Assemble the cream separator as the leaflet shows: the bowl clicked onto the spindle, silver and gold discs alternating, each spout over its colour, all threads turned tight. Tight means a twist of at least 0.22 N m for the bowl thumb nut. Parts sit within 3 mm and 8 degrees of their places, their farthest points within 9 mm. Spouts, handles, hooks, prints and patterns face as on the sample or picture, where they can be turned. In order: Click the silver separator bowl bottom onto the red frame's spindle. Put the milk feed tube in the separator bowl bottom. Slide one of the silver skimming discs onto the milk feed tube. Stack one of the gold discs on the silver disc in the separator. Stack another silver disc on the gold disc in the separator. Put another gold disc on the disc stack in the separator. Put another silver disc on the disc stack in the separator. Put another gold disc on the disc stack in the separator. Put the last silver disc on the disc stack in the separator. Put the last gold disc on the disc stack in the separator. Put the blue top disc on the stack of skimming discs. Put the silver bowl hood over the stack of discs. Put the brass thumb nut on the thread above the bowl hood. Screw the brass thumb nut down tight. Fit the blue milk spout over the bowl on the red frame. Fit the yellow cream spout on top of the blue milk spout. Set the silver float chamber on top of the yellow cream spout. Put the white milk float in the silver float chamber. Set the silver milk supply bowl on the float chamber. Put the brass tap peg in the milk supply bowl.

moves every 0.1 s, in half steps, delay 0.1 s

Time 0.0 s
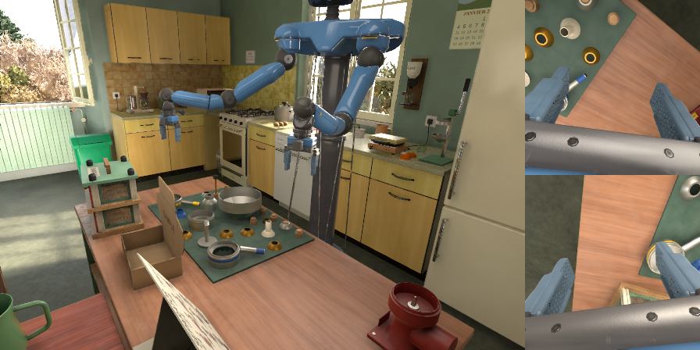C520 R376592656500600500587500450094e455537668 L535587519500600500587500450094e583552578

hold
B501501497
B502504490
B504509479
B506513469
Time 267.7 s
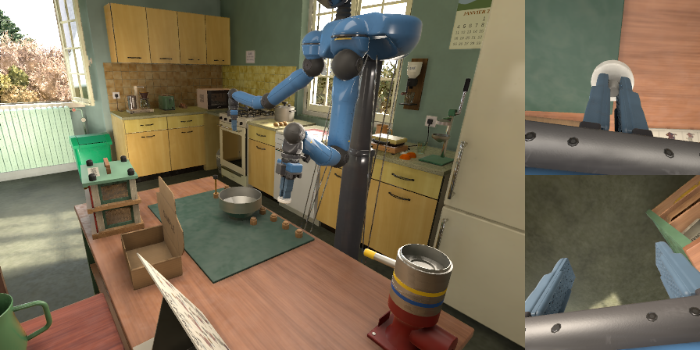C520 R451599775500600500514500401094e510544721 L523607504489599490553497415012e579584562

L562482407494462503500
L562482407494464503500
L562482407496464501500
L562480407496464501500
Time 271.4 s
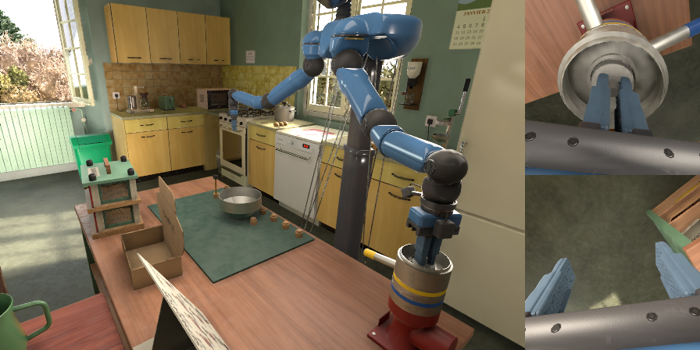C520 R451598775500600500514500401094e510544721 L596602404500600500600500510013e588536483

hold
hold
hold
L502500500
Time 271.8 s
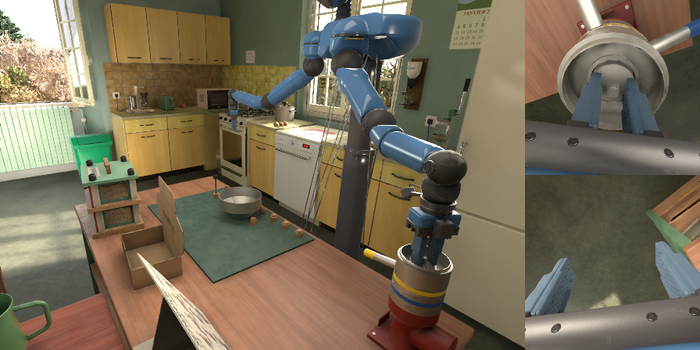C520 R451599775500600500514500401094e510544721 L596603404500600500600500510026e588536483

hold
hold
hold
L500474500
L498450504
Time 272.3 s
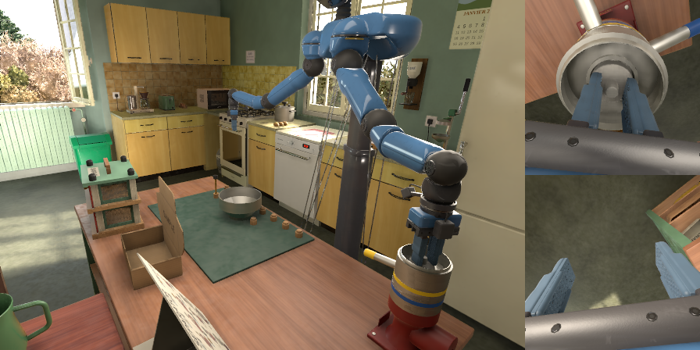C520 R451599775500600500514500401094e510544721 L596603404500600500600500510026e588536483

L486448516500502500500
L473460537500504500496
L458474561502506500500
L446486578500508500500
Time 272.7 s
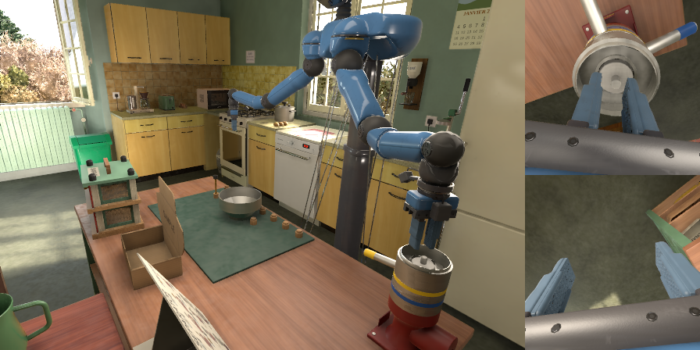C520 R451598775500600500514500401094e510544721 L593592408500600499600500508026e586543487

L441498581490508499500
L440504579480510499500
L439512581480510499500
L439518583484510500500
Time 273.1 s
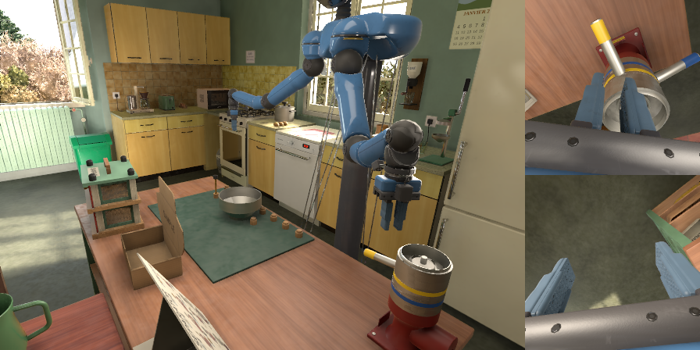C520 R451599775500600500514500401094e510544721 L579591427500599489600500501022e579566510

L439520583488510502500
L439522583492512503500
L439522585496514501500
L437522585498514502500
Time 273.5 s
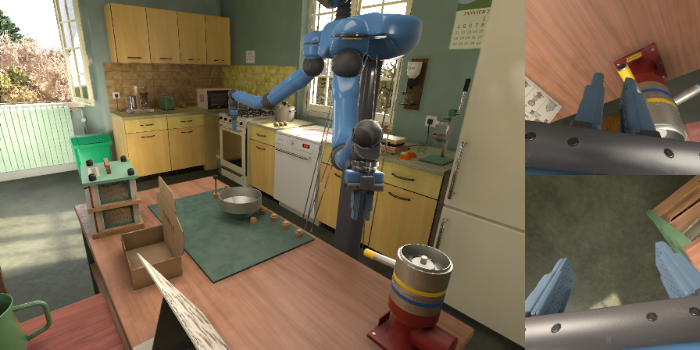C520 R451599775500600500514500401094e510544721 L567595443498598481600501494022e576575525

L437522587500514502500
L439522587502514502500
L441522587502514500500
L439522587504516501500
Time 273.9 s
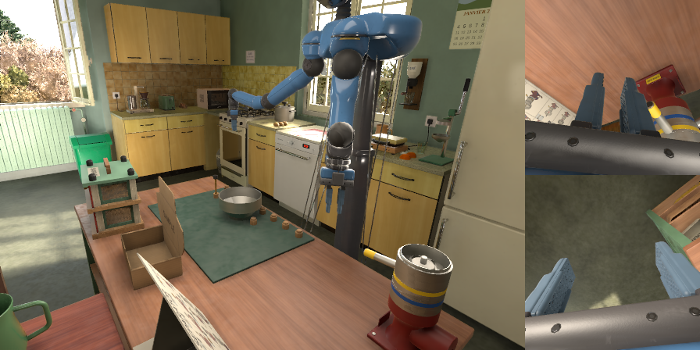C520 R451599775500600500514500401094e510544721 L553600463495598480599501483022e574581542

L439520587506516501500
L439520587506516501500
L441522587506518501500
L441522587508518499500
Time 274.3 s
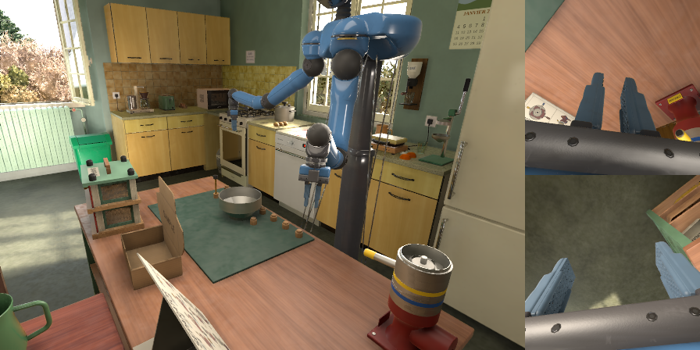C520 R451599775500600500514500401094e510544721 L539604482493598483596502471022e576583555

L439520587508518499500
L439520587508518499500
L439522587508518497500
L439522587506518497500
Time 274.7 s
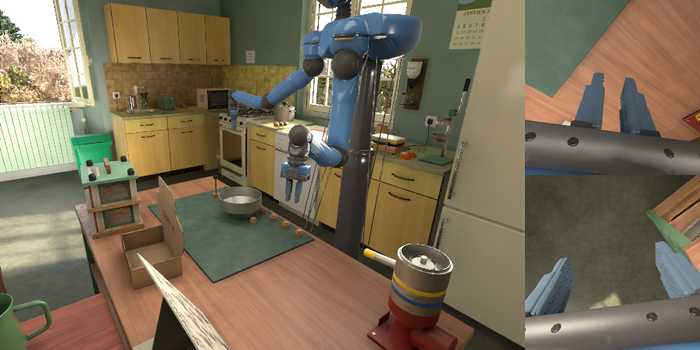C520 R451599775500600500514500401094e510544721 L526609502493599489591502459022e579584562

L440522589506518497500
L440520589506518497500
L439520587507516495500
L439522587507516495500
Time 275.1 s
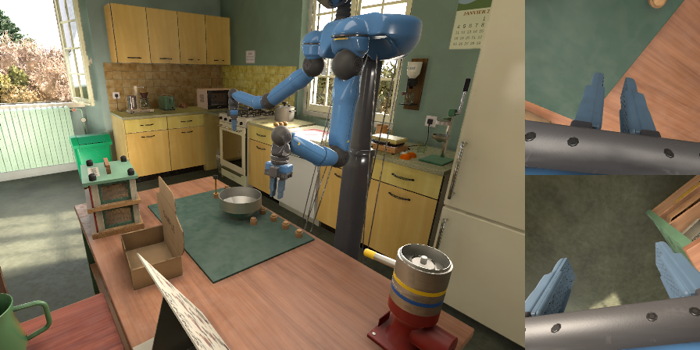C520 R451599775500600500514500401094e510544721 L511614524496600494584500445022e579584562

L439522587507516495500
L439520587505514495500
L439520587503514494500
L439520587502514496500
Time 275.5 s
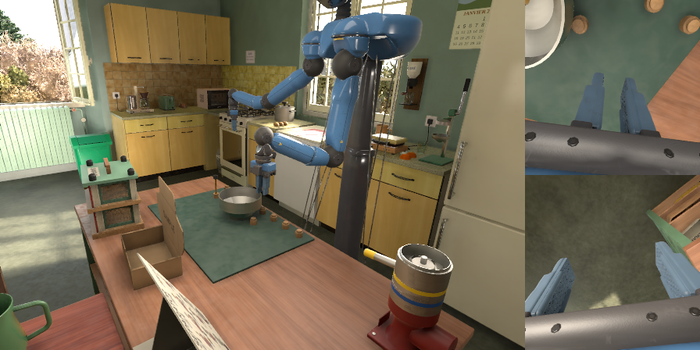C520 R451599775500600500514500401094e510544721 L499618541500600497578498437022e573583561

L439520587502512498500
L437520587502512500500
L437518587502512500500
L437518587502510500500
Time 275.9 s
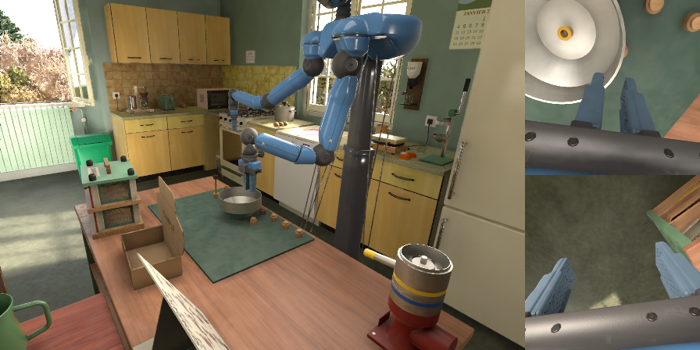C520 R451599775500600500514500401094e510544721 L484623562502600498570497429022e559581563

L437520587500510500500
L437520587500510500500
L439520585502508502500
L441522583502508502500
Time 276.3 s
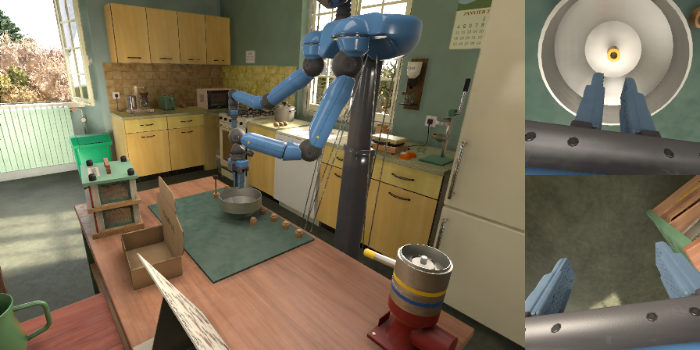C520 R451599775500600500514500401094e510544721 L472627579503600497565496424022e549578568

L451518568502508500500
L463512550
L478508527
L493502507500502502500
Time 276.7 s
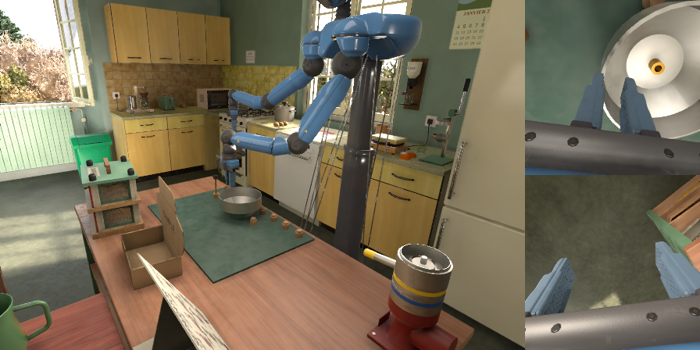C520 R451599775500600500514500401094e510544721 L462632594502600498561497421022e538572574

hold
L500498498
hold
hold
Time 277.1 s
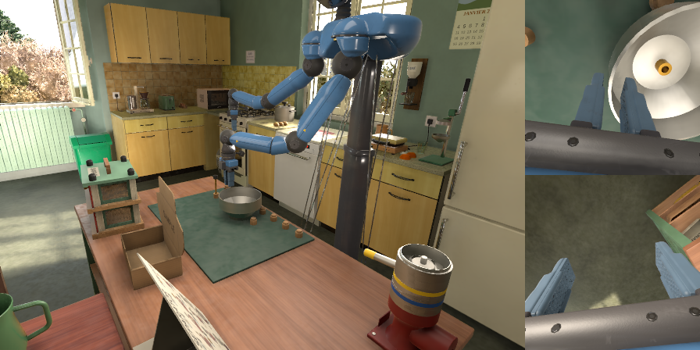C520 R451598775500600500514500401094e510544721 L461632595502600497561497421022e537572575

L498500500
L498500500
hold
hold
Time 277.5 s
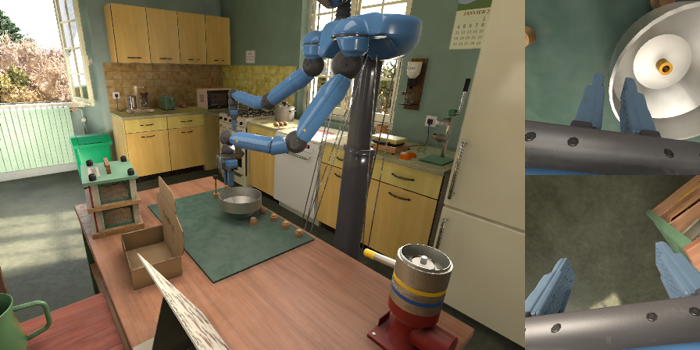C520 R451599775500600500514500401094e510544721 L461632595502600497561497421022e537572575

L500514500
L500532500
L500544498
L500550498
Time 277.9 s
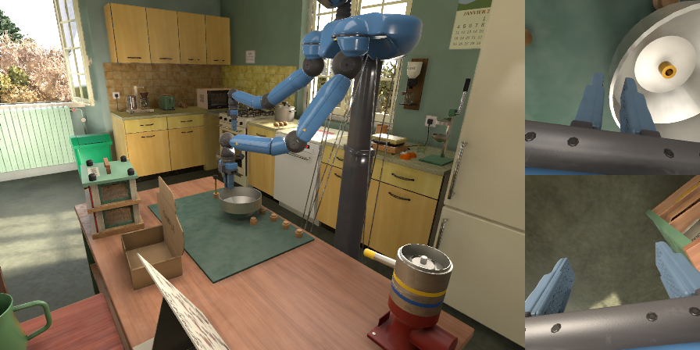C520 R451599775500600500514500401094e510544721 L461638595502600497561497421022e536571575

L500542500
L500530500
L500514500
hold
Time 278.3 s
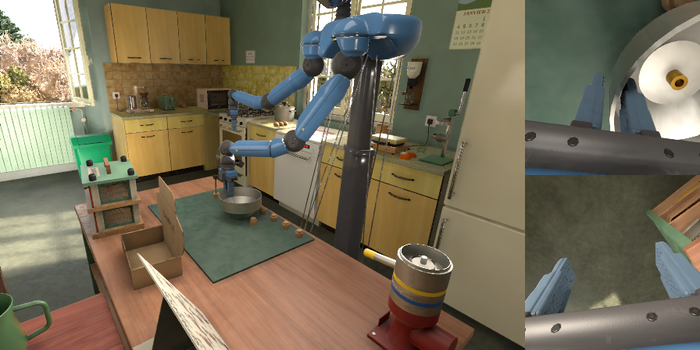C520 R451599775500600500514500401094e510544721 L461645595502600497561497421022e535571575

hold
L502500500500500500478
hold
L500500500
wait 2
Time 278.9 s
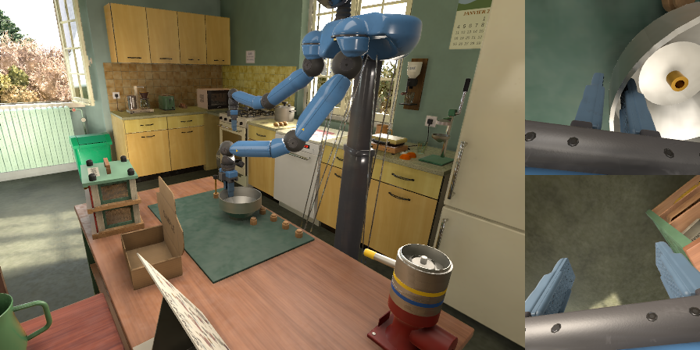C520 R451599775500600500514500401094e510544721 L461645595502600497561497421010e535571575

hold
hold
hold
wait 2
L505474489500498500500
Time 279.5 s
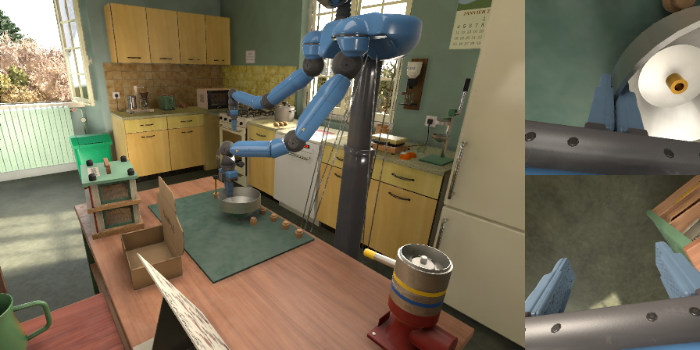C520 R451599775500600500514500401094e510544721 L461645595501600498561497421006e535571575

L513452475
L528446451498496498500
L543446429498492498500
L549452416498492498500
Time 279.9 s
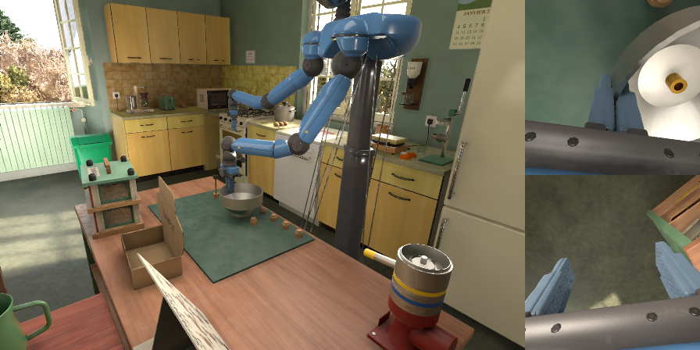C520 R451599775500600500514500401094e510544721 L464637589501600498562498422006e541574572

L552462412498492498500
L552466410498490498500
L552468410498488498500
L552468410498488500500
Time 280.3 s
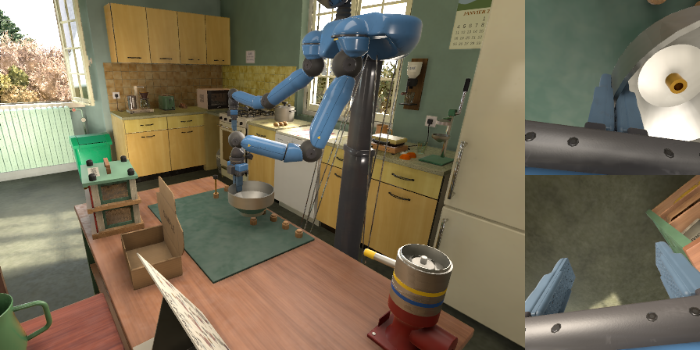C520 R451598775500600500514500401094e510544721 L476627568501600499569498427006e556580563

L552466410498488500500
L552466410496488498500
L550466410496488499500
L550466408496486503500
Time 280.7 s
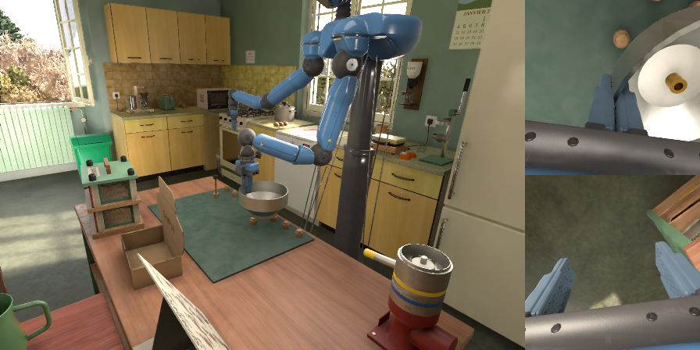C520 R451599775500600500514500401094e510544721 L488620548501600499575498434006e564582560

L548468407495484507500
L548468407495484509500
L550466408493484509500
L548466407491484507500
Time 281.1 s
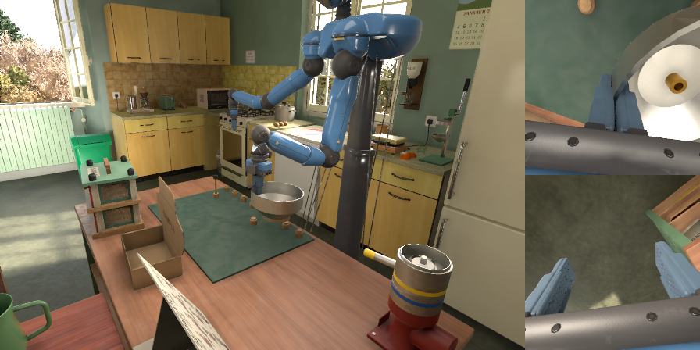C520 R451599775500600500514500401094e510544721 L498613528494600496582503443006e571583559

L548466407489482507500
L548466405489482507500
L550466406489482505500
L550464406489480505500
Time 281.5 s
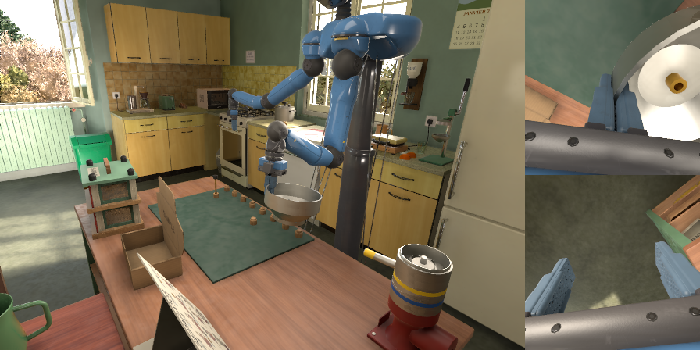C520 R451599775500600500514500401094e510544721 L508607510489599490588505452006e573583558

L550464406489480505500
L551466404488482502500
L551464404488482500500
L550464406490480501500
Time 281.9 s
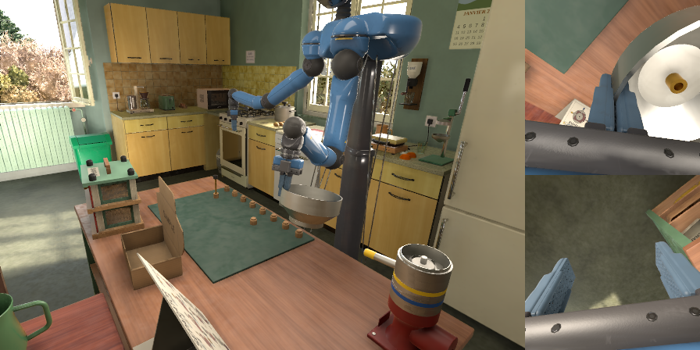C520 R451599775500600500514500401094e510544721 L519599489486597481593506465006e572583553

L550464406490480501500
L551466404490482499500
L553466404492484499500
L552464406492484499500
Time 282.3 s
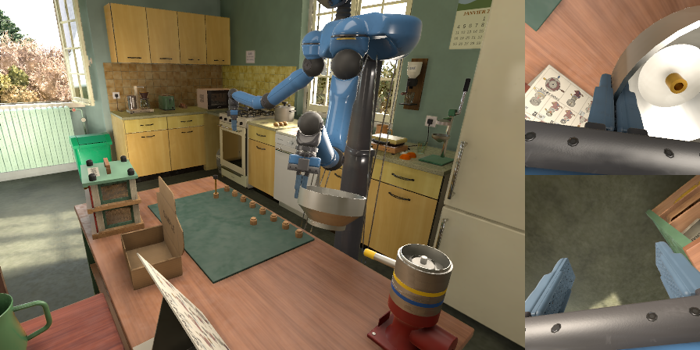C520 R451599775500600500514500401094e510544721 L531592469488596474597506478006e569581542

L552462406494484497500
L552464408497484496500
L552464410497486496500
L554464410499488496500
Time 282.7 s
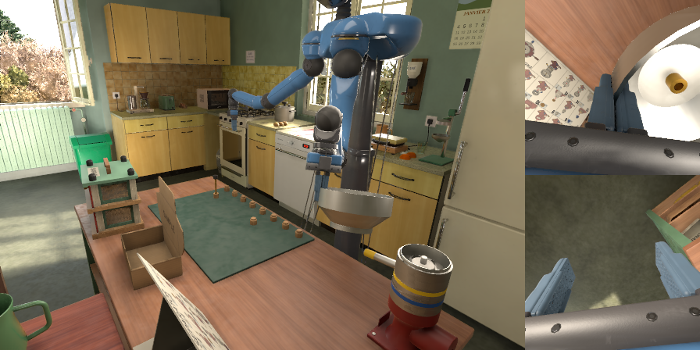C520 R451598775500600500514500401094e510544721 L542585448492595470599505490006e568576527

L554466408502488496500
L554476408509488495500
L554484412517488494500
L551490418523490493500
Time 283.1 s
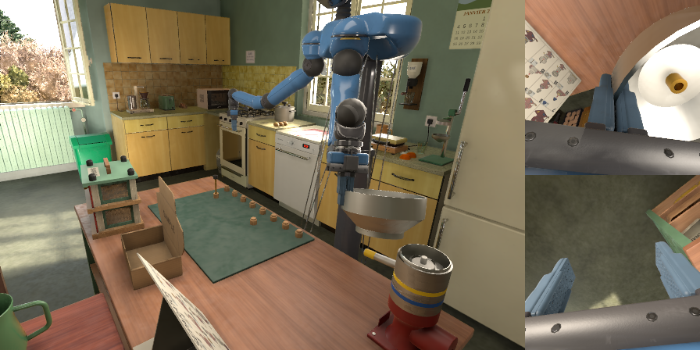C520 R451599775500600500514500401094e510544721 L556578426497597474600503500006e570562505

L548494423527492491500
L543496435527492493500
L537494444525494495500
L533494450517494496500
